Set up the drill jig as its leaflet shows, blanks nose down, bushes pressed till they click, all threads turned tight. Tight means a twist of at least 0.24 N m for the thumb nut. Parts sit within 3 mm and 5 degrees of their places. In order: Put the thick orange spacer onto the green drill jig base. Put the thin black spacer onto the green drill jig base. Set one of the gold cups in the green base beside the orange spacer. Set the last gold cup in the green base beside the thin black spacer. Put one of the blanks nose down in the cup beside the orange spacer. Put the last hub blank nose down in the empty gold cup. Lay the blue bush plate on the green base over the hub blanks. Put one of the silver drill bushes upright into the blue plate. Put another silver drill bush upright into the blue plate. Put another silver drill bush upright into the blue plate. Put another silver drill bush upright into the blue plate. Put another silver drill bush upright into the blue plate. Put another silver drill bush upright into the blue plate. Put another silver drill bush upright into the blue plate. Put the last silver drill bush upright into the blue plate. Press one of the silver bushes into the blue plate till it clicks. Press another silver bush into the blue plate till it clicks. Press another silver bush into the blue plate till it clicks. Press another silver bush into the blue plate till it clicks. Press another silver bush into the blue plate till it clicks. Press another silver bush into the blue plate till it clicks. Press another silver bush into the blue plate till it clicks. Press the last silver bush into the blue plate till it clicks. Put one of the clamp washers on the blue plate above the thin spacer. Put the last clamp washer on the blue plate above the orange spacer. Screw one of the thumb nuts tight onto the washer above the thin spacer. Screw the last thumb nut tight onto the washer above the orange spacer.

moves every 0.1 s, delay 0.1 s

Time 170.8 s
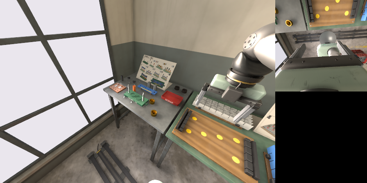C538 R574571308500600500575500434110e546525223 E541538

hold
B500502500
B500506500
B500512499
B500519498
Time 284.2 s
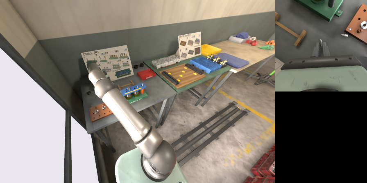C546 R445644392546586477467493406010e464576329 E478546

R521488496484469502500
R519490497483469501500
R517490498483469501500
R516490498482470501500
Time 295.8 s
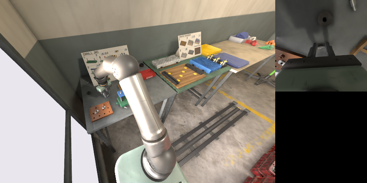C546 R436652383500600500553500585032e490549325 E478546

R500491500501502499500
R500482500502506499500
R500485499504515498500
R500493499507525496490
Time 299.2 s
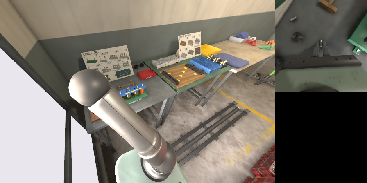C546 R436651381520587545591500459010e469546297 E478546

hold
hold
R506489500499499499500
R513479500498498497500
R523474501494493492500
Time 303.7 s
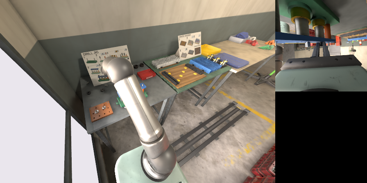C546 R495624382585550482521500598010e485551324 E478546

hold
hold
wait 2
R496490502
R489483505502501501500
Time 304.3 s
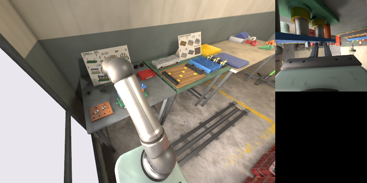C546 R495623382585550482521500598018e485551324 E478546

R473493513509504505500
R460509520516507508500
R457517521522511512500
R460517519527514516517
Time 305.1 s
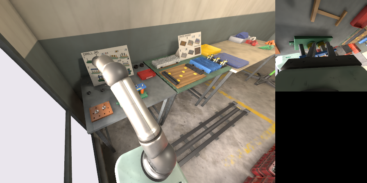C546 R464629397556583496559463572035e479557326 E478546

R461515519521523522500
R461515519520523523500
R461515518517524523500
R461514519515524524500
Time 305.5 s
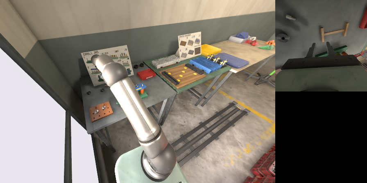C546 R447636405527596509589471535035e479558326 E478546

R460515521512522522500
R460515520509518519500
R466515516505511512500
R476512511503505506500
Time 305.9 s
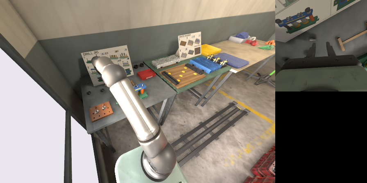C546 R430642413503598519600496503035e476563329 E478546

R488508506502502503500
R497503502
hold
hold
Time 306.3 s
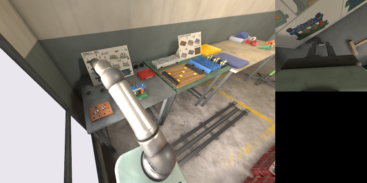C546 R425645415500598521600500500035e475565330 E478546

hold
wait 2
R500507500500499500500
R500513499500497500500
R500515499499497500500
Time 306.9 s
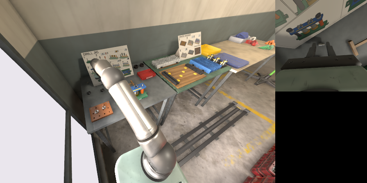C546 R425647415500598521600500501035e474566331 E478546

R500512499500497500500
R500509500
R500504500
hold
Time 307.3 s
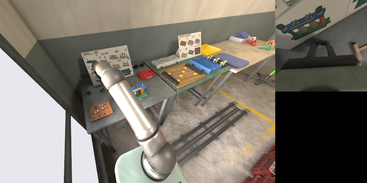C546 R425652415499598521600500505035e474567331 E478546

hold
R500500500500500500475
hold
hold
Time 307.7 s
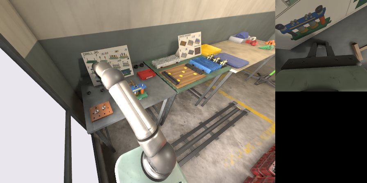C546 R425652415499598521600500505024e474567331 E478546

hold
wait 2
R505492497499498500500
R511486493499495500500
R516489490500490500500
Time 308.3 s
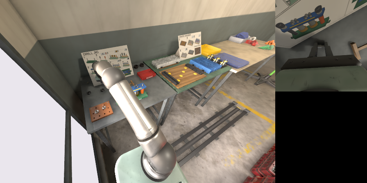C546 R428649413498598520600500509023e476563330 E478546

R518497488500485500500
R518499487499483500500
R519499487499482500500
R519501487500483500500
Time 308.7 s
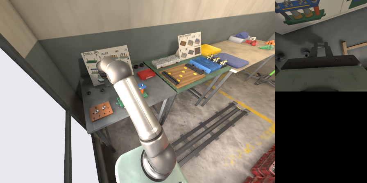C546 R436648408493598519594500533023e485554327 E478546

R518502487500485500500
R513507491500491500500
R508511496500497500500
R502509498
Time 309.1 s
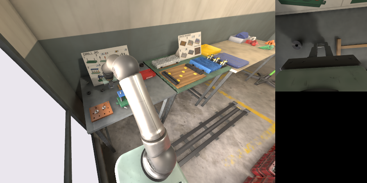C546 R442651404490598518588500547023e490550326 E478546

R501505499
hold
hold
hold
R500500500500500500510
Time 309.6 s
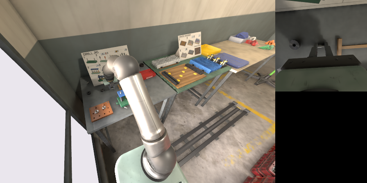C546 R442652404490598518589500546023e490550327 E478546

R500500500500499500509
hold
R500500500500500500500
hold
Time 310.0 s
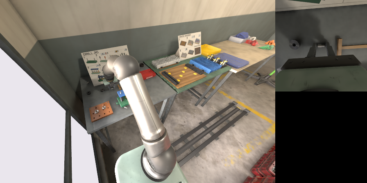C546 R442652404490598518588500547032e491550327 E478546

hold
R500490500500502500500
R499482500500506499500
R499485500500516497500
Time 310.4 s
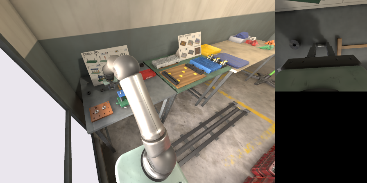C546 R442649404491598518589500545032e490549325 E478546

R500494499500525496491
R500498499501530495500
R500498499502532495500
R499498499504533495500
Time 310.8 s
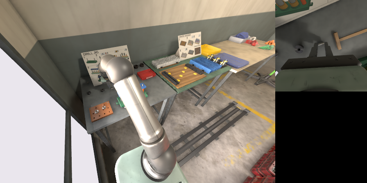C546 R442646404505598520600494508023e481552321 E478546

R500497498505533495500
R499498498507532495500
R499498499508532495500
R500498499510532496500
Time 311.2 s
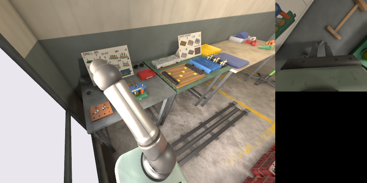C546 R442645403522595522590489458023e470557317 E478546

R500498499511531496500
R500498498511529496500
R499499498511526496500
R499500498510520497500
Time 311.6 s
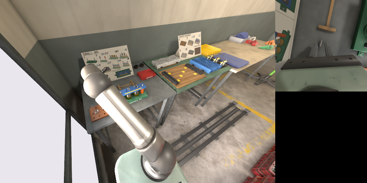C546 R442644402538590523561494421023e461564314 E478546

R499501498507513498500
R500501499503506499500
R500500500501502500500
R500500500
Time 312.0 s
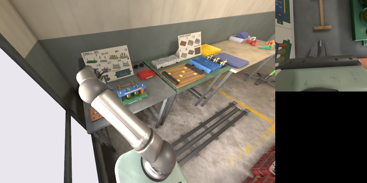C546 R441644402544587523547500412023e459566313 E478546

hold
hold
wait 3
R499504502500506499500
R499509504500510499500
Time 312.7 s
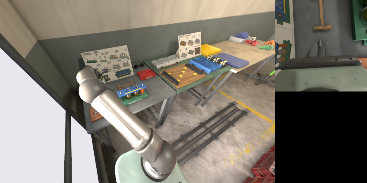C546 R441644402544587523546500411023e458568314 E478546

R499515504500507500500
R501516501
R500512500
R500506500
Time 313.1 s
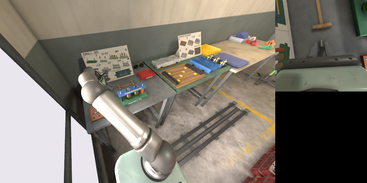C546 R441650403546586519538500407023e457573317 E478546

R499502500500500500500
hold
hold
R500500500500500500477
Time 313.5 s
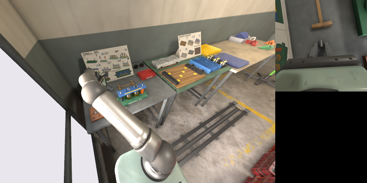C546 R441651403547586519538500407023e457573317 E478546

hold
hold
hold
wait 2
R505489496499498499500
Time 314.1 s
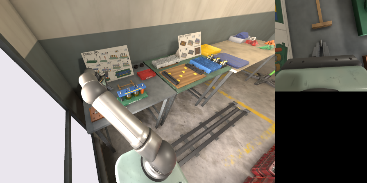C546 R441651403547586519538500407010e457573317 E478546

R510478492496495498500
R515475488490487494500
R519480487484478489500
R518484487480474488500
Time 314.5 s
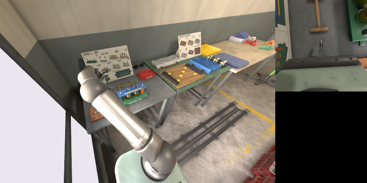C546 R446643399550585517551487415010e460565314 E478546

R516487489479473488500
R514488490478473488500
R514488489477474487500
R514488490476474488500
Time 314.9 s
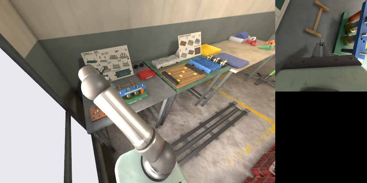C546 R453637394559580513574453452010e464561314 E478546

R514488490475474489500
R514488490474475489500
R514488490473476490500
R514489490473477490500
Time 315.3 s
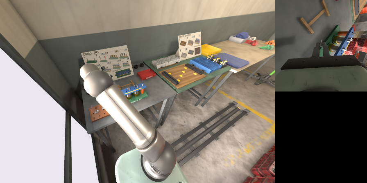C546 R459632389568573508573432505010e468557314 E478546

R514488490473477490500
R514488490472478491500
R514488490471479492500
R514488490470479492500
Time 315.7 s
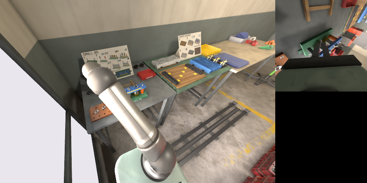C546 R466626384576565503550439562010e471554315 E478546

R513488489470480492500
R514488489469481492500
R515488489469482493500
R517487487470483494500
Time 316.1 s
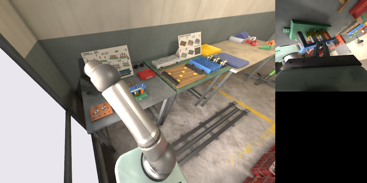C546 R472621380582557499524467591010e475552315 E478546

R519488486473485494500
R517497488482490496500
R512508491491496498500
R506507495496499499500
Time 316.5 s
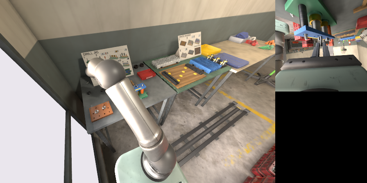C546 R479618375586550497504498600010e479548314 E478546

R502503499
hold
hold
hold
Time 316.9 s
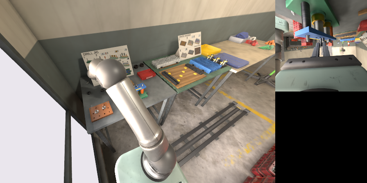C546 R480620374587550496504501600010e479548314 E478546

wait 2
R500502500
R499505501
R499506501
R500506500
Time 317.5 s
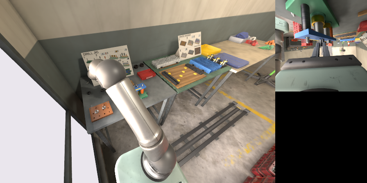C546 R480621374587550496504500600010e479549315 E478546

hold
R500501500
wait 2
R500503500
R500505500
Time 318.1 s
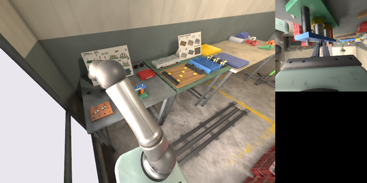C546 R480622374587550496504500600010e478549315 E478546

R500504500
hold
hold
hold
R500500500500500500510
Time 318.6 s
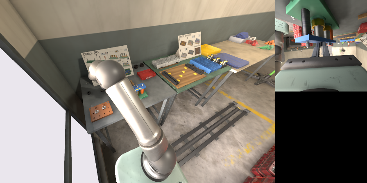C546 R480624374587550496504500600010e478549316 E478546

R500500500500500500508
hold
hold
hold
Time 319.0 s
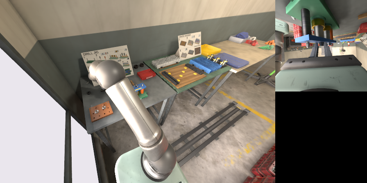C546 R480624374587550496504500600018e478549315 E478546

hold
R500486500
R500473498502500502500
R500474488507502511500
R500483478512505519507
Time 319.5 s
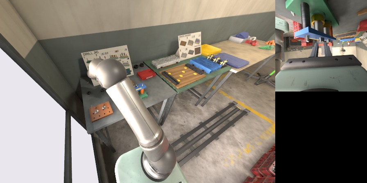C546 R480617373585553497504498600018e483543311 E478546

R500497474515507525500
R498511475516509528500
R498518476516510530500
R499520478514511531500
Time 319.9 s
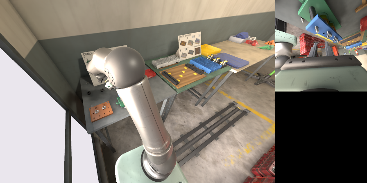C546 R480617363559581505520480596025e500530295 E478546

R499522481512512531500
R498524484511513532500
R498526487509513532500
R498527489508512532500
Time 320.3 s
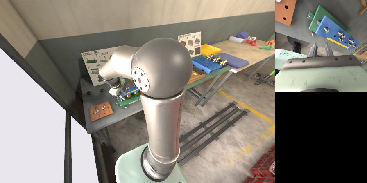C546 R479628354517598515548479585025e517524282 E478546

R498529493506511530500
R499528495504510526500
R500526498502507517500
R501521499501504509500
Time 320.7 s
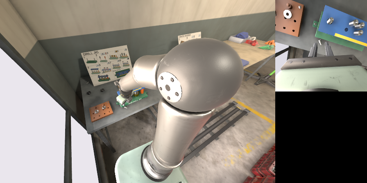C546 R478640351480595522567497574025e521523279 E478546

R500512500
hold
R500500500
hold
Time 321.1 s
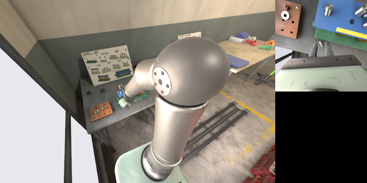C546 R479645351475594523568500573025e520524281 E478546

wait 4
R500507500500499500500
R500514500
R500516500500498500500
R499512500
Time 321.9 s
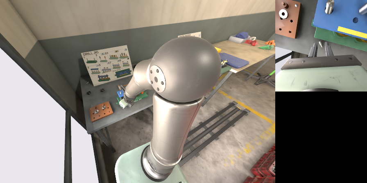C546 R479648351475594523567500574025e517524285 E478546

R500508500
R500504500
R500502500
hold
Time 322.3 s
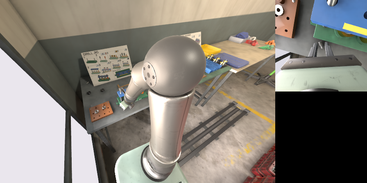C546 R478651351475594523567500575025e516525287 E478546

hold
R500500500500500500475
hold
hold
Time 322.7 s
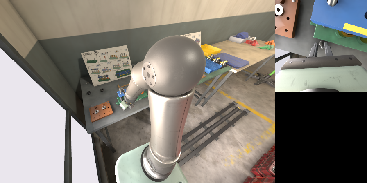C546 R478651351475594523567500575010e516525287 E478546

hold
hold
hold
R499486500
R499469500
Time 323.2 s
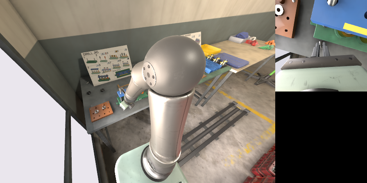C546 R478649351475594523567500575010e517524285 E478546

R499456501500501500500
R497450503500502500500
R492448507500505500500
R484452512500507500500
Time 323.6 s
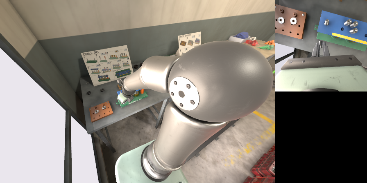C546 R476628353475594524570500572010e526523272 E478546

R473467520499508500500
R464483527500508500500
R459503530500508500500
R459517530500508500500
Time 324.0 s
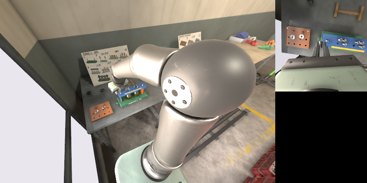C546 R462620363479594526578500563010e519524280 E478546

R460525529501508501500
R461528528501508501500
R464531527501508501500
R467536525501508501500e459520529
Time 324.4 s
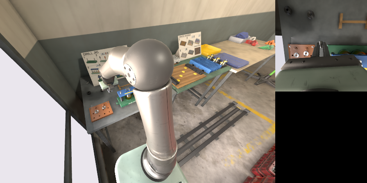C546 R445631376482594529585500552010e502530297 E478546

R474540519501506500500
R481541513501503500500
R490534508
R497524503
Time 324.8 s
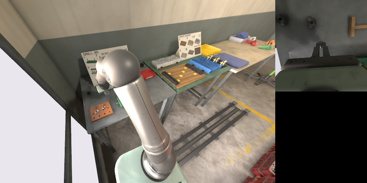C546 R437648382484594530588500547010e489538306 E478546

R500513500
hold
R501501499
hold
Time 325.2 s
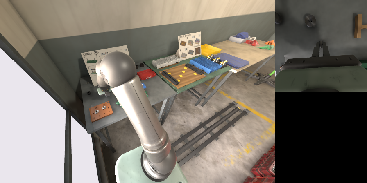C546 R436652382484594531588500547010e488539307 E478546

R500500500
hold
R500500500500500500510
hold
hold
